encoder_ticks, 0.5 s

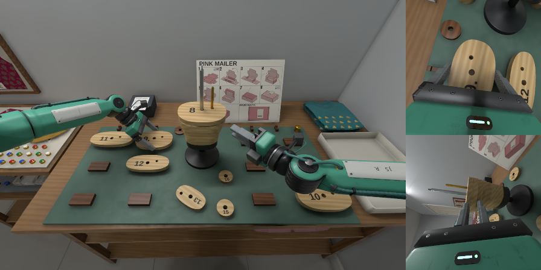R joints 78 60 -100 137 -25 -39 -10, 531 -98 1031, 76 64 -7, 16 -30 -94, 21. L joints 85 42 -104 74 127 -57 109, 690 217 840, 0 -57 -82, -100 -5 4, 104. Torso joints 603. Base. Head 0 44. Camera 138 0 1398, 72 0 -70, 0 -100 0
2932,2728,910,3608,1765,1599,1939,21,3010,2529,864,2887,3488,1398,3291,104,603,0,0,2048,2050,2547

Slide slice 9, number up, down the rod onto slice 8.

3011,2875,855,3567,1723,1933,1823,21,3052,2538,877,2914,3481,1366,3334,94,603,0,0,2048,2052,2548
